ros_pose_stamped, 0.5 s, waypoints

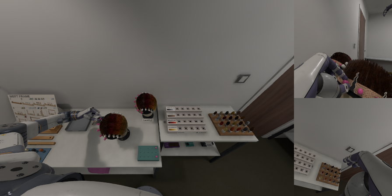R 456 -428 774, 0 0 -100, 100 0 0, 96, tips 15 -12 123, 21 106 124, 4 106 125, -13 107 122, -28 104 102. L 434 427 285, -3 -86 -50, -71 37 -59, 0, tips 14 -35 124, 17 -55 126, 7 -43 69, -10 -40 61, -21 -40 56. Base. Head 13 44. Camera 130 17 857, 70 17 -70, 23 -97 0
right_pose: {position: {x: 0.4560, y: -0.4285, z: 0.7739}, orientation: {x: -0.707, y: -0.707, z: 0.000, w: 0.001}}
right_gripper: {position: 0.0960}
right_thumb: {thumb_x: 0.0149, thumb_y: -0.0120, thumb_z: 0.1231}
right_index: {index_x: 0.0211, index_y: 0.1056, index_z: 0.1242}
right_middle: {middle_x: 0.0039, middle_y: 0.1063, middle_z: 0.1253}
right_ring: {ring_x: -0.0125, ring_y: 0.1067, ring_z: 0.1216}
right_little: {little_x: -0.0281, little_y: 0.1043, little_z: 0.1022}
left_pose: {position: {x: 0.4344, y: 0.4266, z: 0.2847}, orientation: {x: 0.329, y: -0.802, z: 0.454, w: 0.205}}
left_gripper: {position: 0.0000}
left_thumb: {thumb_x: 0.0138, thumb_y: -0.0355, thumb_z: 0.1243}
left_index: {index_x: 0.0166, index_y: -0.0553, index_z: 0.1257}
left_middle: {middle_x: 0.0066, middle_y: -0.0434, middle_z: 0.0687}
left_ring: {ring_x: -0.0096, ring_y: -0.0402, ring_z: 0.0613}
left_little: {little_x: -0.0209, little_y: -0.0396, little_z: 0.0559}
base: {forward: 0.0000, left: 0.0000, turn_left: 0.000}
head: {pan: 0.233, tilt: 0.769}

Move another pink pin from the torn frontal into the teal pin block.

right_pose: {position: {x: 0.4560, y: -0.4268, z: 0.7744}, orientation: {x: -0.707, y: -0.707, z: 0.000, w: 0.000}}
left_pose: {position: {x: 0.4364, y: 0.4415, z: 0.2933}, orientation: {x: 0.330, y: -0.802, z: 0.454, w: 0.203}}
left_thumb: {thumb_x: 0.0197, thumb_y: -0.0674, thumb_z: 0.1094}
left_index: {index_x: 0.0220, index_y: -0.0261, index_z: 0.1106}
left_middle: {middle_x: 0.0067, middle_y: -0.0435, middle_z: 0.0639}
left_ring: {ring_x: -0.0096, ring_y: -0.0407, ring_z: 0.0579}
left_little: {little_x: -0.0208, little_y: -0.0404, little_z: 0.0524}
base: {forward: 0.0000, left: 0.0001, turn_left: 0.000}
